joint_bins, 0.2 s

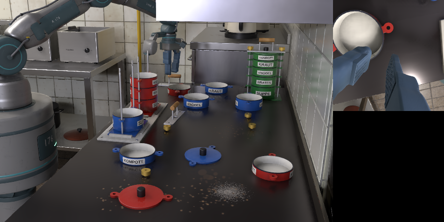R joints -47 57 56 0 69 -96, 523 528 115, -1 -1 -100, -61 -80 2, 27. Torso joints 19. Base. Camera 737 -1196 505, -12 94 -32, 99 13 0

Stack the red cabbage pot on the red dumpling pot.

131 137 126 128 121 97 77 128 128 128 128
